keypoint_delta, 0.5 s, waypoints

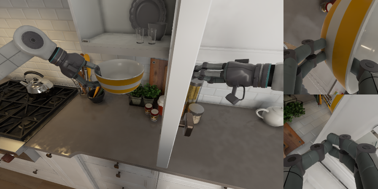R 184 195 380, -69 32 65, -65 -68 -36, 0, tips 0 -6 144, 12 2 146, -12 2 146. L -182 263 459, 60 73 31, 65 -68 35, 2, tips 0 6 144, 12 -14 146, -12 -12 147. Camera 1642, 0 59 81, 100 0 0

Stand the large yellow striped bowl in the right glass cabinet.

R501500500t500500499i500499500m500499500 L509347505476490547487486545t500479488i500521490m500525488
